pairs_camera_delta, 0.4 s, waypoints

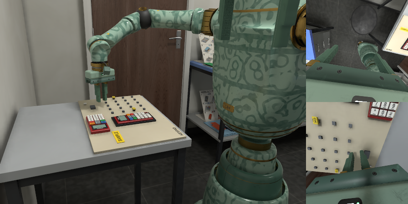R -215 -15 1008, -1 95 32, -74 21 -64, 19. L 151 -105 380, -2 94 33, -38 -31 87, 110. Base. Camera 372, 2 -95 -33

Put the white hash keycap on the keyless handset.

R: position x=-84 y=-7 z=+40 rotation rx=-0.3 ry=+28.1 rz=+10.2 | L: position x=+0 y=+0 z=+0 | base forward=+0 left=+0 turn_left=+0.0
